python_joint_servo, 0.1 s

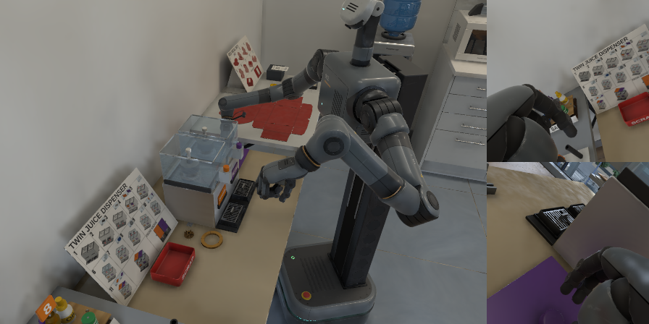R joints 8 45 -6 65 89 -80 -99, 441 -437 65, 1 7 -100, 20 98 7, 46, tips 17 15 123, 26 78 125, 6 78 124, -13 40 66. L joints -7 60 39 130 74 -90 9, 449 431 503, 9 -1 -100, -98 17 -9, 20, tips 17 -21 123, 26 -71 125, 6 -43 74, -13 -40 66. Torso joints 767. Base. Camera 644 1095 1115, -14 -79 -59, -99 17 1
right.servo_j([0.144, 0.788, -0.097, 1.131, 1.552, -1.402, -1.729])
right.gripper.move(0.046)
right.move_thumb(0.017, 0.015, 0.123)
right.move_index(0.026, 0.078, 0.125)
right.move_middle(0.006, 0.078, 0.124)
right.move_ring(-0.013, 0.040, 0.066)
left.servo_j([-0.126, 1.039, 0.675, 2.274, 1.289, -1.573, 0.165])
left.gripper.move(0.020)
left.move_thumb(0.017, -0.021, 0.123)
left.move_index(0.026, -0.071, 0.125)
left.move_middle(0.006, -0.043, 0.074)
left.move_ring(-0.013, -0.040, 0.066)
torso.move(0.767)
base.move(0.000, 0.000, 0.000)

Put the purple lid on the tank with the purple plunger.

right.servo_j([0.188, 0.758, -0.118, 1.033, 1.539, -1.391, -1.792])
right.gripper.move(0.045)
right.move_thumb(0.017, 0.017, 0.123)
right.move_index(0.027, 0.077, 0.125)
right.move_middle(0.006, 0.077, 0.124)
left.servo_j([-0.125, 1.039, 0.674, 2.273, 1.288, -1.573, 0.165])
